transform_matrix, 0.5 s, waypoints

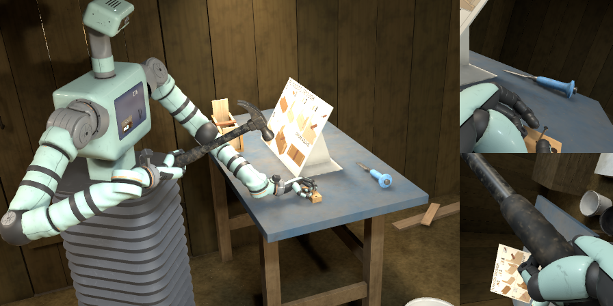R 322 -199 378, -11 94 31, 71 30 -64, 0, tips 33 55 80, 18 29 63, -2 28 60. L 608 248 26, 90 -20 -37, -27 -96 -13, 8, tips 14 -25 91, 15 -54 92, 5 -36 62. Base. Camera 900 -1387 973, -31 85 -42, 95 31 -8
right matrix: 0.696 0.709 -0.114 0.322 -0.147 0.295 0.944 -0.199 0.703 -0.640 0.309 0.378; gripper: 0.000; thumb: 0.033 0.055 0.080; index: 0.018 0.029 0.063; middle: -0.002 0.028 0.060
left matrix: 0.332 -0.266 0.905 0.608 -0.216 -0.955 -0.201 0.248 0.918 -0.128 -0.375 0.026; gripper: 0.008; thumb: 0.014 -0.025 0.091; index: 0.015 -0.054 0.092; middle: 0.005 -0.036 0.062
base: 0.000 0.000 0.000

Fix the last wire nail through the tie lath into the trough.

right matrix: 0.677 0.727 -0.117 0.321 -0.155 0.297 0.942 -0.198 0.719 -0.620 0.314 0.380; thumb: 0.030 0.062 0.075; index: 0.017 0.028 0.053; middle: -0.003 0.030 0.051
left matrix: 0.331 -0.274 0.903 0.608 -0.218 -0.953 -0.210 0.248 0.918 -0.127 -0.376 0.026; gripper: 0.000; thumb: 0.014 -0.030 0.091; index: 0.015 -0.049 0.092
